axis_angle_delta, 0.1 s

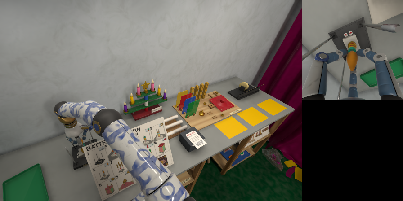R 635 251 134, -1 0 -100, -60 80 1, 32, tips 0 -25 146, 20 10 146, -20 14 146. Base. Camera 16 113 858, 68 -34 -65, -45 -89 0

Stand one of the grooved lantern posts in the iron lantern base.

gripper: 3.4; thumb: 0.0 0.0 0.0; index: 0.3 0.2 0.0; middle: -0.1 -0.1 0.0
base: 0.0 0.0 0.0
